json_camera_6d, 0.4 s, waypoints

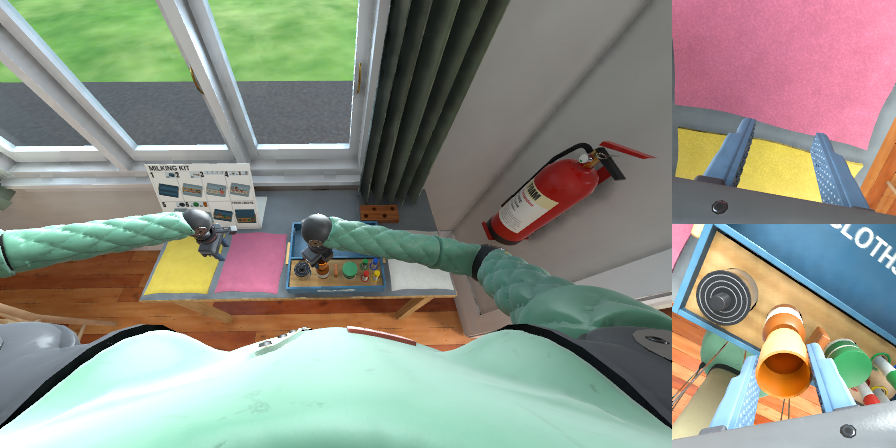R -50 128 782, 0 54 84, 70 -61 39, 41. L -440 108 876, -1 54 84, 1 84 -54, 50. Base. Head 0 57. Camera 901, 0 -54 -84
{"right": {"position": [-0.050, 0.128, 0.782], "rotation": [-0.718, -0.588, 0.372, 0.696, -0.606, 0.385], "gripper": 0.041}, "left": {"position": [-0.440, 0.108, 0.876], "rotation": [1.000, -0.002, 0.009, 0.007, 0.844, -0.537], "gripper": 0.050}, "base": [0.000, 0.000, 0.000], "head": [-0.001, 0.999]}

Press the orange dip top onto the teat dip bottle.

{"right": {"position": [-0.051, 0.132, 0.788], "rotation": [-0.718, -0.589, 0.371, 0.696, -0.606, 0.385], "gripper": 0.031}, "left": {"position": [-0.440, 0.108, 0.876], "rotation": [1.000, -0.002, 0.009, 0.007, 0.844, -0.537], "gripper": 0.050}, "base": [0.000, 0.000, 0.000], "head": [0.000, 0.999]}
